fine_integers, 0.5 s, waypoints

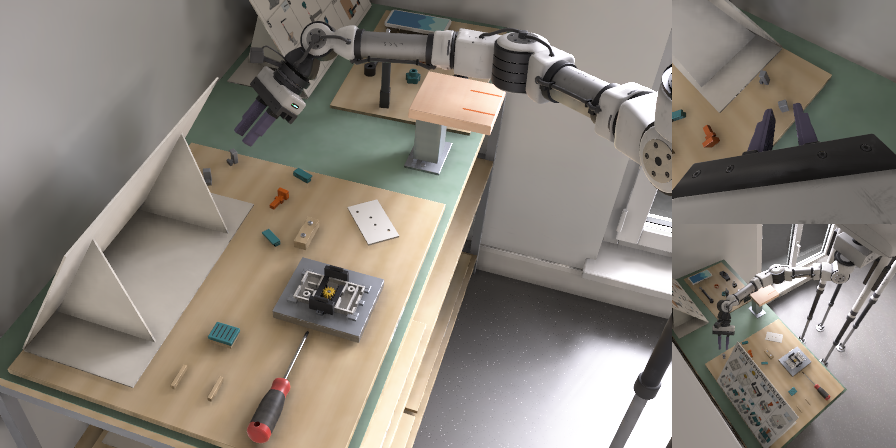R 976 -106 917, 48 56 -67, 76 -65 1, 27. Base. Camera 402 960 1841, 25 -67 -70, -94 -34 0
97646,-10553,91711,-23631,-10944,-10502,2671,0,0,0

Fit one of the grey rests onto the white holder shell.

99094,-8459,89082,-23097,-11632,-10284,2672,-1,-1,0
